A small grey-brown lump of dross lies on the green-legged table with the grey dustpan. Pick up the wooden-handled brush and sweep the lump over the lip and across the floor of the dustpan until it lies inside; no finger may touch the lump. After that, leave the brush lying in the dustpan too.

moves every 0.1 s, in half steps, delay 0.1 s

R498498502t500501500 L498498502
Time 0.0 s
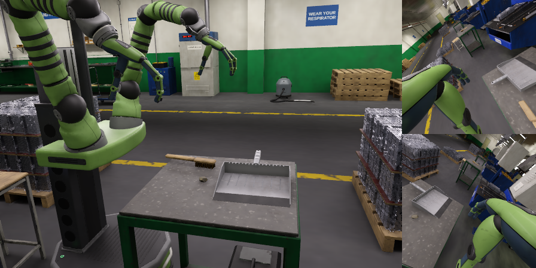C516 R452532452500600500596500473118t515472641i523610644m506610644e353462514 L513529573500600500404500528118t515527641i523390644m506390644e433462659

R503506504502502498500t500506502i500494500m500494500
R509520506503502493500t500511502i500488500m500488500
R523544514508506486500t500511504i500488500m500488500
R536570522513512479500t500512501i500488500m500488500
R547590534514520475500t500510500i500488500m500488500
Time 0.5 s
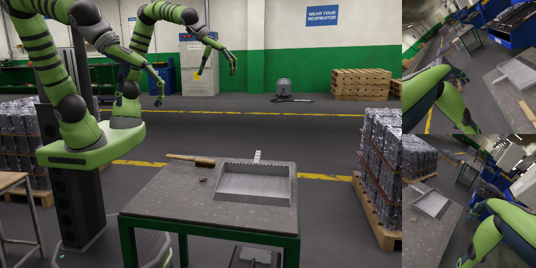C516 R455537453505600503595496471100t515483644i523598644m506598644e354462514 L513529573500600500404500528118t515527641i523390644m506390644e433462659

R551598546515526473500t500505498i500488500m500488500
R552598562513530473500t500504499i500488500m500488500
R552592572512536476500t500506501i500495500m500495500
R541576570509534482500t500508499i500495500m500495500
R529554558506528489500t500508499m500497500
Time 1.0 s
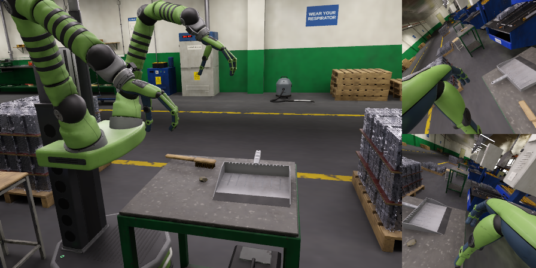C516 R468558465525596510585483450074t515493645i523582644m506583644e358463511 L513529573500600500404500528118t515527641i523390644m506390644e433462659

R518534542503520493500t500506500
R515524538501516494500
R515524536501516496500t500502501i500498500m500499500
R518526542501520496500t500501500i500500499
R523538561503528493500i500501500
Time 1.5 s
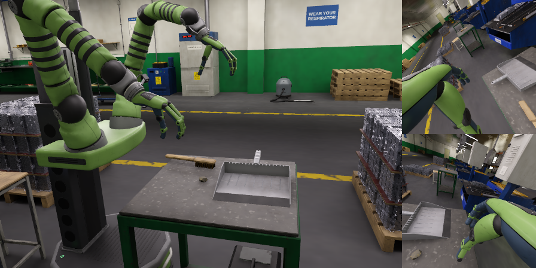C516 R473566474532594508575480437063t515501645i523579644m506579644e362463510 L513529573500600500404500528118t515527641i523390644m506390644e433462659

R529548582503536491500i500501500
R530552598503542491500
R526550601501546494500e584518469
R522546600501546496500e598524468
R520544598500548498500e615532471
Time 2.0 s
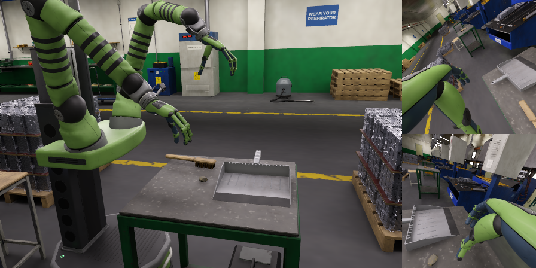C516 R479576492539592500552478417062t516502645i523580644m506579644e373464506 L513529573500600500404500528118t515527641i523390644m506390644e433462659

R517540596500546498500e627536483
R516536599498546498500
R513534595498546498500
R511532596496546501500
R508532592496546503500
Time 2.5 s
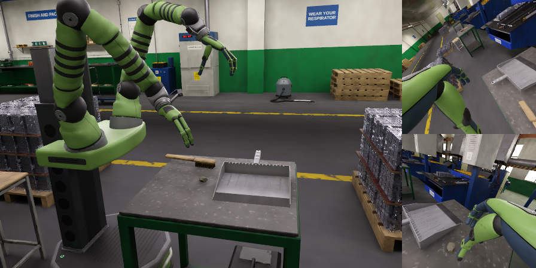C516 R483585512538592486519477405062t516502645i523580644m506579644e400472503 L513529573500600500404500528118t515527641i523390644m506390644e433462659

R506532590496546503500
R503532587496546503500
R501530585494546503500
R498528582495546505500
R496528578493546507500
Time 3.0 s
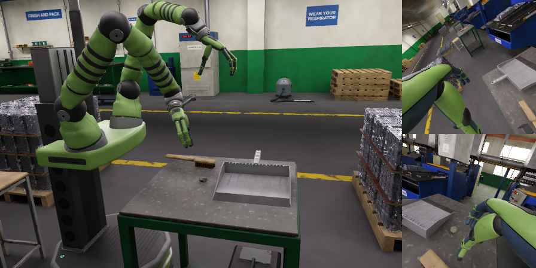C516 R483592531528591471485475404062t516502645i523580644m506579644e427484514 L513529573500600500404500528118t515527641i523390644m506390644e432462659

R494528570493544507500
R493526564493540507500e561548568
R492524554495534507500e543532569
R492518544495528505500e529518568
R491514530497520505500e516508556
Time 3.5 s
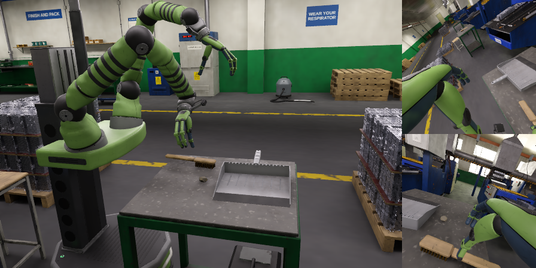C516 R481598545513591460458469415062t516502645i523580644m506579644e443495530 L513529573500600500404500528118t515527641i523390644m506390644e432462659

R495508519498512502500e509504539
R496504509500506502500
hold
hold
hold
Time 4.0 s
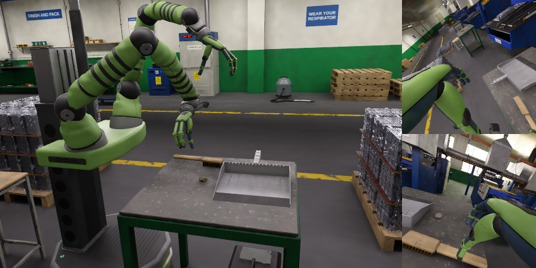C516 R480600548508591459453467418062t516502645i523580644m506579644e445496538 L513529573500600500404500528118t515527641i523390644m506390644e432462659

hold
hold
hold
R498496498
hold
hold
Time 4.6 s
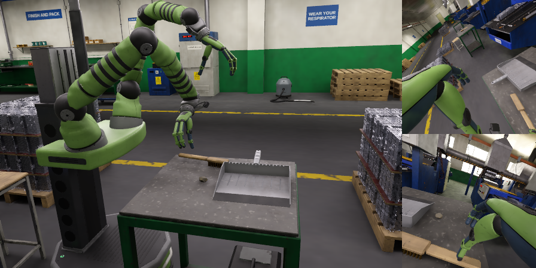C516 R480600548508591459453467418062t516502645i523580644m506579644e445495538 L513529573500600500404500528118t515527641i523390644m506390644e432462659

hold
R502502502
R511504502500502498500
R521506504497504496500
R532508506
R538510507497504496500
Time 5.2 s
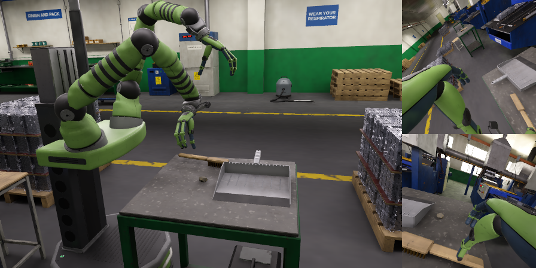C516 R483600548508590458451467419062t516502645i523580644m506579644e446496539 L513529573500600500404500528118t515527641i523390644m506390644e432462659

R538512505499504496500
R531510505499504496500
R521506502499504496500
R511502502
hold
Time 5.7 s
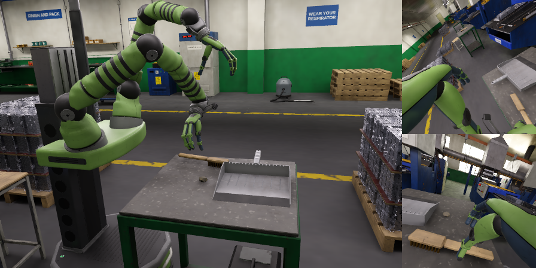C516 R490603549509590457448467421062t516502645i523580644m506579644e450501542 L513529573500600500404500528118t515527641i523390644m506390644e432462659

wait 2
R500506500t499505501i500495500m500495500
R502516500
R502532500t500505501i500495500m500495500
R504540499t500504500i500495500m500495500
R502544500t500504500i500495500m500495500
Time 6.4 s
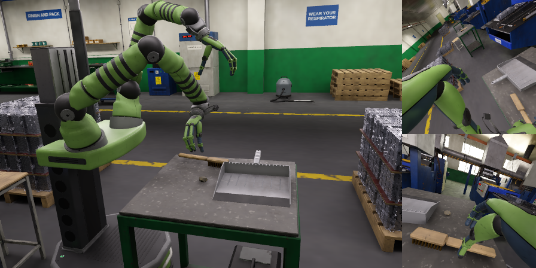C516 R491606549509590457448467421052t515507646i523575644m506574644e451503542 L513529573500600500404500528118t515527641i523390644m506390644e432462659

R500544500t500504500i500495500m500495500
R498534500t500505500i500495500m500495500
R498526500t500505500i500495500m500495500
Rt500505500i500495500m500495500
Rt500505500i500495500m500495500
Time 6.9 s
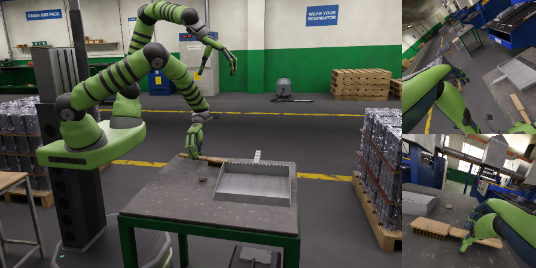C516 R491614549509590456448467421037t515514646i523567644m506566644e454509544 L513529573500600500404500528118t515527641i523390644m506390644e432462659

Rt500505500i500495500m500495500
Rt500505500i500495500m500495500
Rt499500500i500495500m500495500
Rt500507501i499496499m500498499
Rt501523500i498488495m500494497
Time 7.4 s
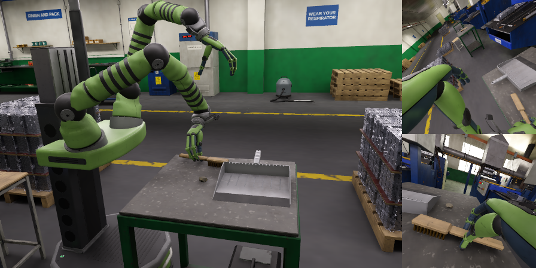C516 R491615549509590457448467421024t515520647i523560644m506559644e454510544 L513529573500600500404500528118t515527641i523390644m506390644e432462659

Rt502539496i497481491m500490494
Rt503541494i497477489m500487493
Rt503540494i497475489m499484493
R498494500i496474488
R496486499t505539494
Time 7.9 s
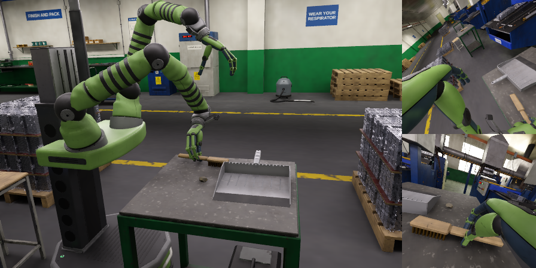C516 R491615549509590457448467421018t514527647i524560644m506561644e454510544 L513529573500600500404500528118t515527641i523390644m506390644e432462659

R488474490500498500500m500483492
R477466476500496500500
R463464454500492500500
R451470434500490500500
R447480420500488500500
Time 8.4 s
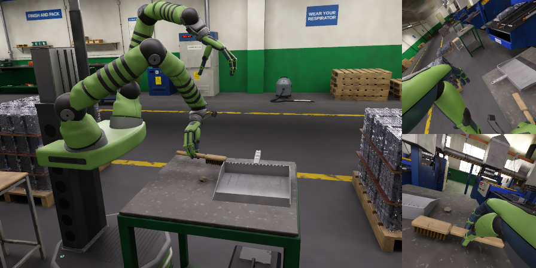C516 R488610546510590457449467420018t514527647i521560644m506560644e451504541 L513529573500600500404500528118t515527641i523390644m506390644e432462659

R453490417500490500500
R466496433500492500500
R479498453
R490500477500496500500
R496498491498498500500
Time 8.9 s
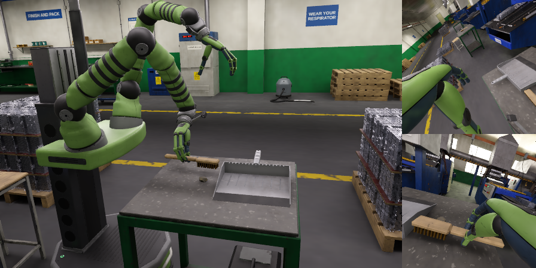C516 R480608530513590458455468416018t514527647i521560644m506560644e444496530 L513529573500600500404500528118t515527641i523390644m506390644e432462659

hold
R498498502
hold
hold
hold
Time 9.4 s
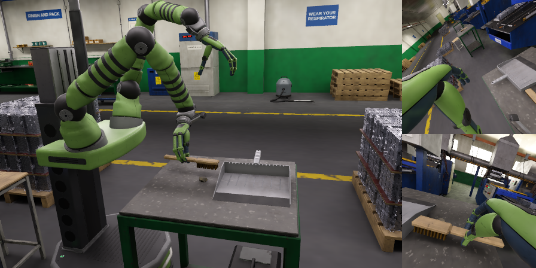C516 R480608529513590458456467416018t514527647i521560644m506560644e444495530 L513529573500600500404500528118t515527641i523390644m506390644e432462659

R497504496
R496512491
R493522481e510518486
R491528475498500500500
R486526466
R483518460t506538494
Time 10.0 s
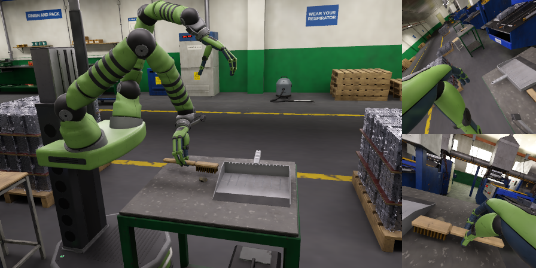C516 R479612526513589457456467416018t514527647i521560644m506560644e445498528 L513529573500600500404500528118t515527641i523390644m506390644e432462659

R479508453500498500500
R476502447500496500500
R473498440500494500500
R468498433500492500500
R466498427500488500500
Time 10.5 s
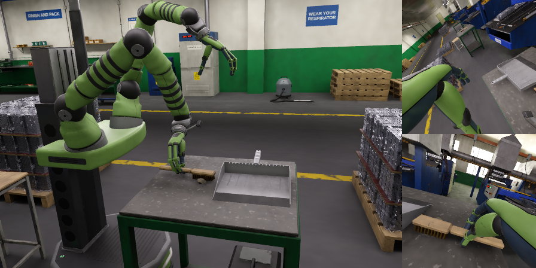C516 R475614516514589457458466416018t514527647i521560644m506560644e443497522 L513529573500600500404500528118t515527641i523390644m506390644e432462659

R465498421500484500500
R467498417500482498500
R466496415500478498500
R470498412500474498500i499475489m499484493e452480446
R472496414498470500500e447480444
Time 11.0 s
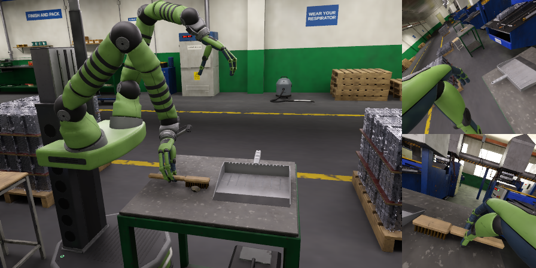C516 R468614498519589460468467411018t515527647i521560644m506560644e435491512 L513529573500600500404500528118t515527641i523390644m506390644e432462659

R474498411498466500500
R478496413500462500500
R482498412500458498500
R487498415500456498500
R491498418500454498500
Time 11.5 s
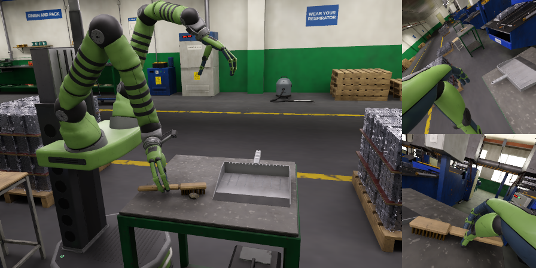C516 R464614479529589466493466406018t515527647i524560644m506560644e422487500 L513529573500600500404500528118t515527641i523390644m506390644e432462659

R498496421500452498500
R504496422500452498500
R508496423500452498500
R515496426500454498500t506539494i495476489m499483492
R519496427500454498500
